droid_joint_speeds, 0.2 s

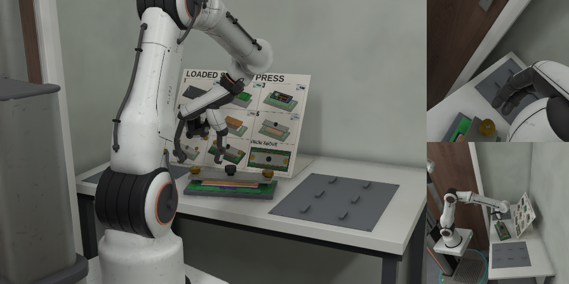R joints -17 17 99 11 92 -144, 480 261 89, -1 2 -100, -50 87 2, 75, tips 21 19 177, 33 115 178, 9 115 178, -14 57 94, -30 56 84. Torso joints 433. Base. Camera -497 -710 519, 70 66 -27, 68 -73 -3

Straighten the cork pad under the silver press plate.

[0.12, -0.22, 0.25, 0.32, -0.43, 0.56, 0.43, 0.000, 0.000, 0.000, 0.000, 0.000, 0.000, 0.000, 0.000, 0.000, 0.000, 0.000, 0.000, 0.000, 0.000, 0.000, 0.000, 0.000, 0.000, 0.00]
